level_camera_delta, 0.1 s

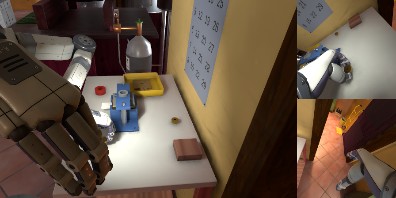R -101 200 178, 0 100 0, 92 0 -38, 96, tips 15 -12 123, 21 106 124, 4 106 125, -13 107 122, -28 104 102. L -154 568 563, 0 100 0, -90 0 -43, 23, tips 15 -27 124, 24 -64 126, 6 -65 125, -9 -40 59, -21 -40 53. Base. Camera 598, 2 56 83, 100 -3 0

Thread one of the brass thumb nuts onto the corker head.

R500500500 L503460514500480500485t501486496i498509498m500509497r500499499l500499498 B500500500
